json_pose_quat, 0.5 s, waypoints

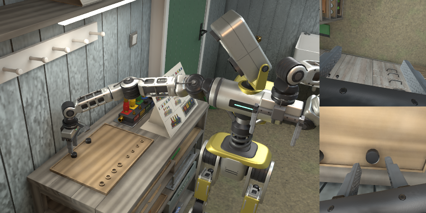R 309 -707 885, 0 0 -100, 95 30 0, 45. L 380 135 1311, 0 0 -100, 0 100 0, 110. Base. Camera 1250 156 1857, -78 -35 -51, -44 89 6
{"right": {"position": [0.309, -0.707, 0.885], "rotation": [0.002, -0.592, -0.806, -0.001], "gripper": 0.045}, "left": {"position": [0.380, 0.135, 1.311], "rotation": [0.001, 0.000, 1.000, 0.000], "gripper": 0.110}, "base": [0.000, 0.000, 0.000]}

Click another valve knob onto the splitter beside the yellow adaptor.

{"right": {"position": [0.309, -0.706, 0.847], "rotation": [0.001, -0.592, -0.806, -0.001]}, "left": {"position": [0.381, 0.135, 1.311]}}
